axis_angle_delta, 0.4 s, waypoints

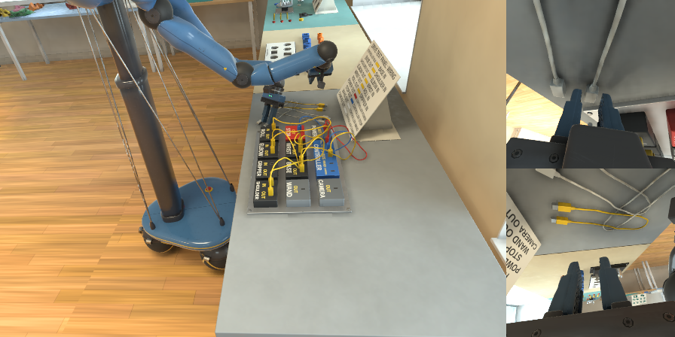R 652 -125 180, -2 66 -75, -100 0 2, 25. L 435 -145 27, -38 -33 -87, 66 -75 0, 25. Base. Camera 278 -1522 807, 4 80 -60, 99 -12 -9

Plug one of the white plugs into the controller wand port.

right position: 0.1 0.0 0.0; rotation: -0.98 0.08 0.17 0.4
left position: -0.1 -0.1 -0.7; rotation: -0.63 -0.63 0.46 0.4
base: 0.0 0.1 0.0
